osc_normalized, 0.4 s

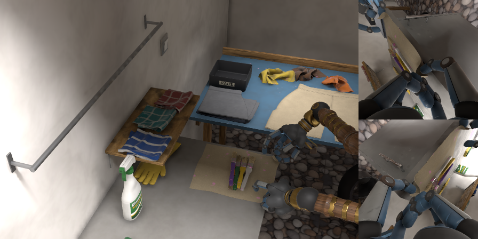R 381 -309 929, 58 50 -65, 74 0 67, 38, tips 0 -21 162, -26 0 109, 0 37 179, 16 0 140. L 373 -61 936, 56 -54 -63, -75 0 -66, 38, tips 0 21 164, -27 0 110, 0 -37 179, 15 0 140. Base. Camera 279 1205 2206, 26 -76 -59, -95 -32 -1

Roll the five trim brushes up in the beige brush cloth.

[-0.002, -0.001, 0.001, 0.000, 0.000, 0.000, 0.61, 0.000, 0.014, -0.014, 0.000, 0.000, 0.000, 0.000, 0.000, 0.000, 0.000, 0.000, 0.000, 0.000, 0.000, 0.000, 0.000, 0.000, 0.000, 0.81, 0.000, -0.059, 0.038, 0.000, 0.000, 0.000, 0.000, 0.046, 0.004, 0.000, 0.000, 0.000, 0.000, 0.000, 0.000]
